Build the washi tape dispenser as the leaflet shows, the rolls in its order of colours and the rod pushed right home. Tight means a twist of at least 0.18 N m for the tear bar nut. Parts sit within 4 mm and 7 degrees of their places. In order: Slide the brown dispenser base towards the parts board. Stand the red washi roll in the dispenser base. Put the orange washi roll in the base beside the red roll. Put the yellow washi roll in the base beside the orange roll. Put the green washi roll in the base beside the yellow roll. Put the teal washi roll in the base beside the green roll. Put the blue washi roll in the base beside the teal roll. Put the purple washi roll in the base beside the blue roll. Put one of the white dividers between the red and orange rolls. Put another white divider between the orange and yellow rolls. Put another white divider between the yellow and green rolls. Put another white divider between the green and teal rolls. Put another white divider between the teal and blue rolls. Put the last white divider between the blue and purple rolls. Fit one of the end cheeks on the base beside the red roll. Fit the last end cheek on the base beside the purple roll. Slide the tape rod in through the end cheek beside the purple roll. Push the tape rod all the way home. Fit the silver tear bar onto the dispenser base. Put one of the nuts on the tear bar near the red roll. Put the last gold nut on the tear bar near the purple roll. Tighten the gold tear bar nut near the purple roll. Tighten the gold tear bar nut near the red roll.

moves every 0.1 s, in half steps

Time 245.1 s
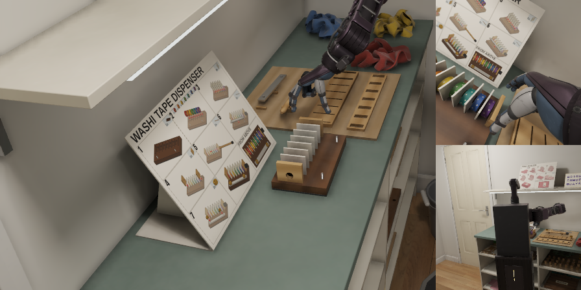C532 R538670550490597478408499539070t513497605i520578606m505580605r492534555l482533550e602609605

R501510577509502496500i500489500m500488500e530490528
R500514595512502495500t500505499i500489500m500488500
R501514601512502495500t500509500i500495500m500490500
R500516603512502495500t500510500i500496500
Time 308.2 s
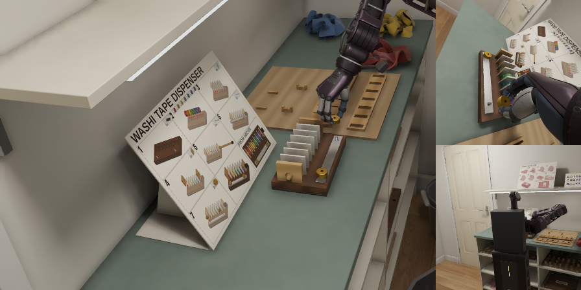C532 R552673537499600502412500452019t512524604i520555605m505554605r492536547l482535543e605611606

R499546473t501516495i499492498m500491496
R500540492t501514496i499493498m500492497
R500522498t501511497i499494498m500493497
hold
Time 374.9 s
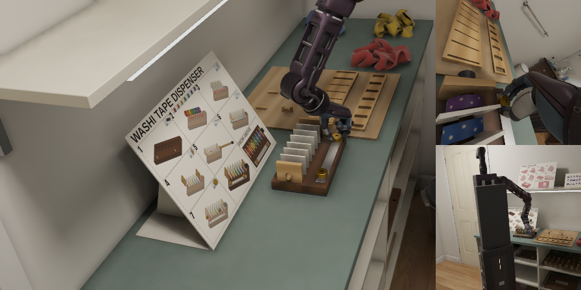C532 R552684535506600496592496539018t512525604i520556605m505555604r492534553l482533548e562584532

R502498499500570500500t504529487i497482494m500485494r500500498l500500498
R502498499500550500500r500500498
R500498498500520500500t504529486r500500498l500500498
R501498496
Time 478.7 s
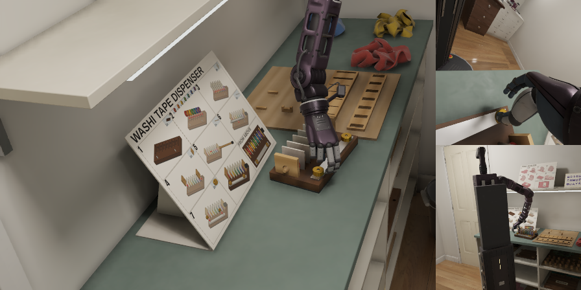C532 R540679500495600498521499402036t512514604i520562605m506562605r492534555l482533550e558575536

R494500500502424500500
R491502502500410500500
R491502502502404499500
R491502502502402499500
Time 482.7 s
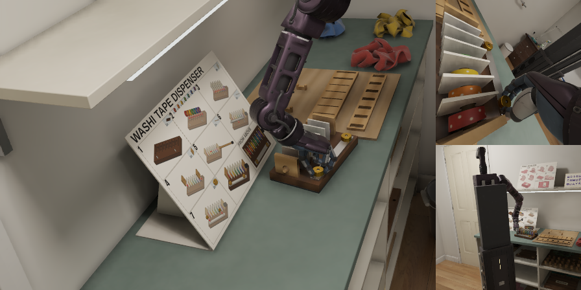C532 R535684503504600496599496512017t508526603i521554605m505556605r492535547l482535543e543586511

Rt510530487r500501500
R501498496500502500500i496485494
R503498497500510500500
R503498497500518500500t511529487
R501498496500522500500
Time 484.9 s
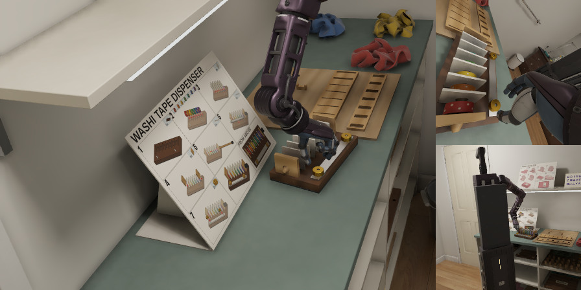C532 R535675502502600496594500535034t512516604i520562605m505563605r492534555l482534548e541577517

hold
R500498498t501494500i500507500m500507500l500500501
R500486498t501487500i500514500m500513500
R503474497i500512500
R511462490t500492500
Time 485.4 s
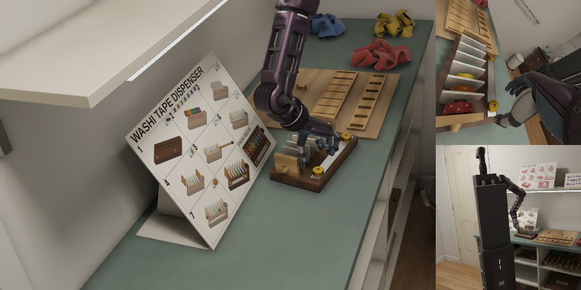C532 R535673502502600496594500534055t513506604i520574606m505573605r492534555l482534549e540575519

R519454484500496500500
R524456479502484500500
R530462473502472500500e491476504
R543460460504462501500e478474488
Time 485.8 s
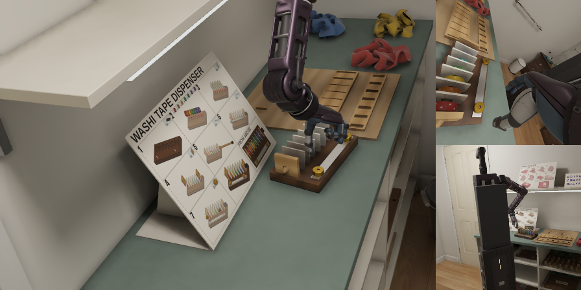C532 R540664498502600496589500545060t512503604i520575605m505575605r492534555l482534549e540569522

R554454450503458503500e469470476
R557452448503460503500e467474467
R554454452504462501500e469484459
R542466465504472499500e476490465
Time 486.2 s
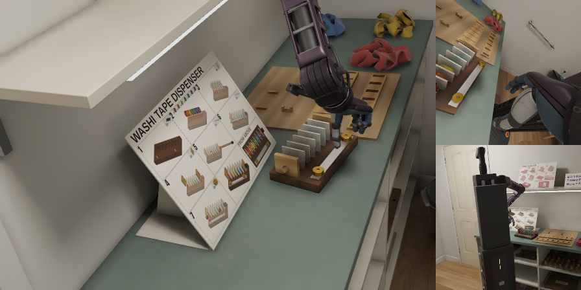C532 R551654487500600499572501570060t512503604i520575605m505575605r492534555l482534549e533564516

R526478478502482499500e482492473
R513490489e491494487
Re497498495
R502500499500500500500
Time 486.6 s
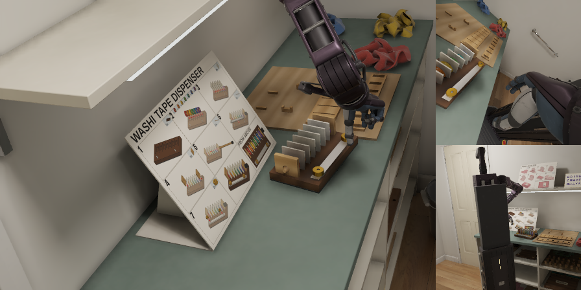C532 R555651485500600500566499575060t512503604i520575605m505575605r492534555l482534549e531563512

hold
hold
R500500498
hold
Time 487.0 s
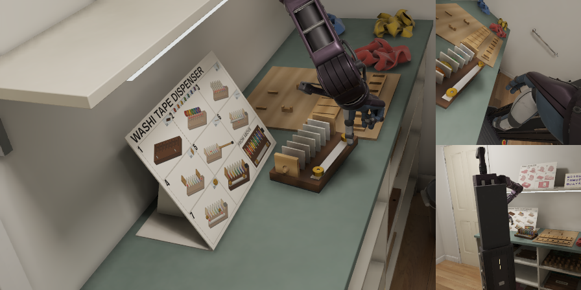C532 R555651485500600500566500575060t512503604i520575605m505575605r492534555l482534549e530563511

hold
hold
hold
hold
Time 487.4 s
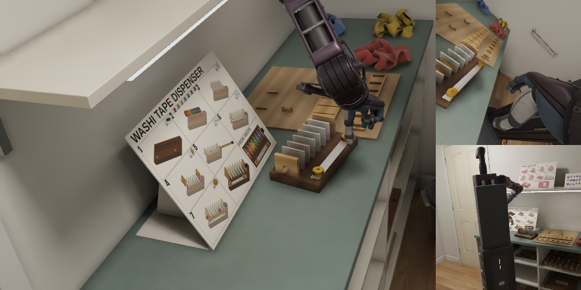C532 R555651485500600500566500575060t512503604i520575605m505575605r492534555l482534549e530563511

done
